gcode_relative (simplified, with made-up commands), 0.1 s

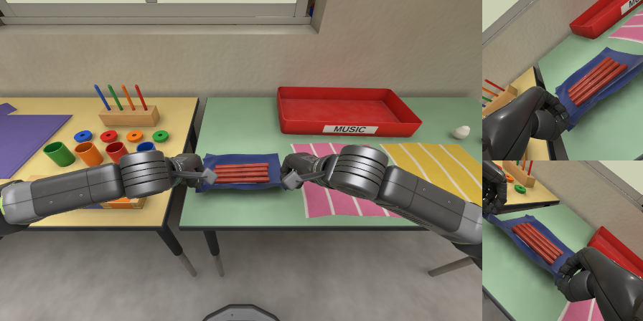R 447 -124 83, 5 12 -99, 97 25 8, 0, tips 15 45 122, 21 56 125, 4 55 124, -13 52 122, -27 54 109. L 461 119 69, 6 -8 -99, -99 10 -7, 0, tips 15 -44 122, 21 -56 125, 4 -54 124, -13 -51 122, -27 -54 109. Base. Head 0 40. Camera 141 0 512, 68 0 -74, 0 -100 0

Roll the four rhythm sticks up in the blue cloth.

T1 G91 G1 X-5.2 Y-0.7 Z-6.3 A0.0 B-0.5 C1.1 S0.0
T2 G91 G1 X-4.5 Y-0.1 Z-5.4 A0.2 B-0.2 C-0.5 S0.0
